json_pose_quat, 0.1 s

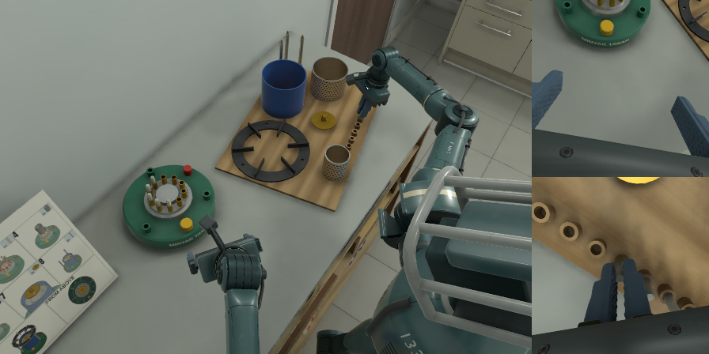R 91 -758 52, 14 6 -99, 46 -89 1, 8. L 462 -142 260, 27 -59 -76, -91 -42 0, 110. Base. Camera 358 297 1127, 2 -59 -81, -100 -6 2
{"right": {"position": [0.091, -0.758, 0.052], "rotation": [0.014, -0.969, -0.237, -0.073], "gripper": 0.008}, "left": {"position": [0.462, -0.142, 0.260], "rotation": [0.189, 0.791, -0.503, 0.293], "gripper": 0.110}, "base": [0.000, 0.000, 0.000]}

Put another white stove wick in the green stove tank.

{"right": {"position": [0.090, -0.758, 0.060], "gripper": 0.000}}
